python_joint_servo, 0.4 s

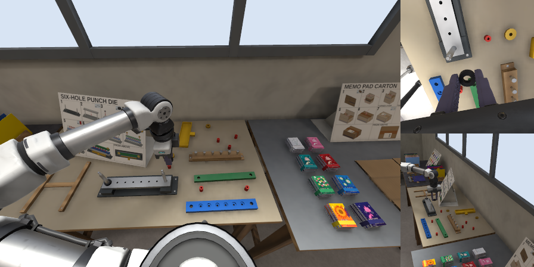R joints -84 105 82 131 74 86 43, 581 100 161, 0 0 -100, 100 0 0, 25. Torso joints 618. Base. Camera 251 -3 613, 71 -2 -71, -3 -100 0
arm.servo_j([-1.468, 1.829, 1.425, 2.280, 1.284, 1.507, 0.745])
arm.gripper.move(0.025)
torso.move(0.618)
base.move(0.000, 0.000, 0.000)

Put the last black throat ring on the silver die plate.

arm.servo_j([-1.589, 1.798, 1.425, 2.332, 1.307, 1.519, 0.815])
arm.gripper.move(0.000)
